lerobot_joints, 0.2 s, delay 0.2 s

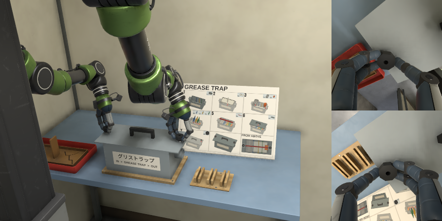R joints -12 31 49 -29 -102 -54, 601 -159 164, 3 6 -100, 41 91 6, 22, tips 0 -20 144, 12 20 146, -12 20 146. L joints -2 30 51 30 -102 54, 601 158 165, 5 5 -100, -61 -79 -6, 22, tips 0 20 144, 12 -19 146, -12 -19 146. Torso joints 831. Base. Camera -538 -538 831, 85 32 -42, 33 -94 -6
{"right_j1.pos": -11.9, "right_j2.pos": 30.6, "right_j3.pos": 49.3, "right_j4.pos": -29.3, "right_j5.pos": -101.6, "right_j6.pos": -53.9, "right_grip.pos": 18, "right_thumb_x.pos": 0.0, "right_thumb_y.pos": -19.6, "right_thumb_z.pos": 144.4, "right_index_x.pos": 11.5, "right_index_y.pos": 20.0, "right_index_z.pos": 145.9, "right_middle_x.pos": -11.5, "right_middle_y.pos": 19.8, "right_middle_z.pos": 146.2, "left_j1.pos": -1.7, "left_j2.pos": 30.0, "left_j3.pos": 50.6, "left_j4.pos": 29.6, "left_j5.pos": -101.7, "left_j6.pos": 54.5, "left_grip.pos": 18, "left_thumb_x.pos": 0.0, "left_thumb_y.pos": 20.3, "left_thumb_z.pos": 144.3, "left_index_x.pos": 11.5, "left_index_y.pos": -19.5, "left_index_z.pos": 145.7, "left_middle_x.pos": -11.5, "left_middle_y.pos": -18.8, "left_middle_z.pos": 145.8, "t1.pos": 830.9, "forward.pos": 0.0, "left.pos": 0.0, "turn_left.pos": 0.0}

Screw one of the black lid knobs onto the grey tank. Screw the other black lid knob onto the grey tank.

{"right_j1.pos": -6.6, "right_j2.pos": 38.5, "right_j3.pos": 35.4, "right_j4.pos": 1.5, "right_j5.pos": -110.8, "right_j6.pos": 2.4, "right_grip.pos": 6, "right_thumb_x.pos": 0.0, "right_thumb_y.pos": 0.3, "right_thumb_z.pos": 136.4, "right_index_x.pos": 11.5, "right_index_y.pos": 4.0, "right_index_z.pos": 139.9, "right_middle_x.pos": -11.5, "right_middle_y.pos": 3.3, "right_middle_z.pos": 140.2, "left_j1.pos": -6.9, "left_j2.pos": 38.0, "left_j3.pos": 36.6, "left_j4.pos": -1.6, "left_j5.pos": -111.1, "left_j6.pos": -2.6, "left_grip.pos": 6, "left_thumb_x.pos": 0.0, "left_thumb_y.pos": -3.5, "left_thumb_z.pos": 134.4, "left_index_x.pos": 11.5, "left_index_y.pos": -3.7, "left_index_z.pos": 139.9, "left_middle_x.pos": -11.5, "left_middle_y.pos": -1.8, "left_middle_z.pos": 139.5, "t1.pos": 830.5, "forward.pos": 0.1, "left.pos": 0.1, "turn_left.pos": 0.0}
